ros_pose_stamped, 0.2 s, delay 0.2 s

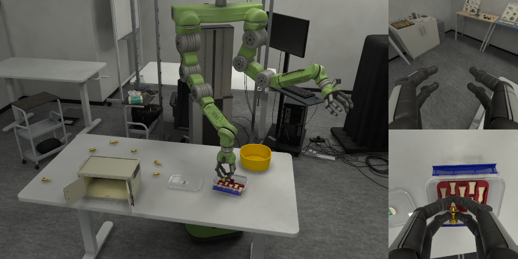R 548 -108 79, -1 0 -100, 60 80 0, 0, tips 18 -7 146, 18 7 145, -18 11 147, -18 -11 147. L 596 475 407, 82 21 -53, 24 -97 0, 60, tips 18 38 147, 18 -37 146, -18 -37 146, -18 37 146. Base. Camera 1965 -621 1130, -86 21 -46, 24 97 0
right_pose: {position: {x: 0.5477, y: -0.1082, z: 0.0791}, orientation: {x: -0.314, y: -0.949, z: 0.000, w: 0.004}}
right_gripper: {position: 0.0000}
right_thumb: {thumb_x: 0.0184, thumb_y: -0.0067, thumb_z: 0.1458}
right_index: {index_x: 0.0184, index_y: 0.0065, index_z: 0.1455}
right_middle: {middle_x: -0.0184, middle_y: 0.0110, middle_z: 0.1470}
right_ring: {ring_x: -0.0184, ring_y: -0.0113, ring_z: 0.1469}
left_pose: {position: {x: 0.5956, y: 0.4754, z: 0.4067}, orientation: {x: -0.868, y: -0.107, z: -0.480, w: 0.059}}
left_gripper: {position: 0.0597}
left_thumb: {thumb_x: 0.0184, thumb_y: 0.0383, thumb_z: 0.1465}
left_index: {index_x: 0.0184, index_y: -0.0375, index_z: 0.1464}
left_middle: {middle_x: -0.0184, middle_y: -0.0375, middle_z: 0.1464}
left_ring: {ring_x: -0.0184, ring_y: 0.0375, ring_z: 0.1464}
base: {forward: 0.0000, left: 0.0000, turn_left: 0.000}

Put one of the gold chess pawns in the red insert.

right_pose: {position: {x: 0.5487, y: -0.1085, z: 0.0375}, orientation: {x: -0.318, y: -0.948, z: -0.001, w: -0.001}}
right_thumb: {thumb_x: 0.0184, thumb_y: -0.0053, thumb_z: 0.1445}
right_index: {index_x: 0.0184, index_y: 0.0036, index_z: 0.1450}
right_middle: {middle_x: -0.0184, middle_y: 0.0049, middle_z: 0.1447}
right_ring: {ring_x: -0.0184, ring_y: -0.0049, ring_z: 0.1445}
left_pose: {position: {x: 0.5962, y: 0.4754, z: 0.4062}, orientation: {x: -0.869, y: -0.107, z: -0.480, w: 0.060}}
left_gripper: {position: 0.0602}
left_thumb: {thumb_x: 0.0184, thumb_y: 0.0384, thumb_z: 0.1465}
left_index: {index_x: 0.0184, index_y: -0.0378, index_z: 0.1465}
left_middle: {middle_x: -0.0184, middle_y: -0.0378, middle_z: 0.1465}
left_ring: {ring_x: -0.0184, ring_y: 0.0378, ring_z: 0.1465}
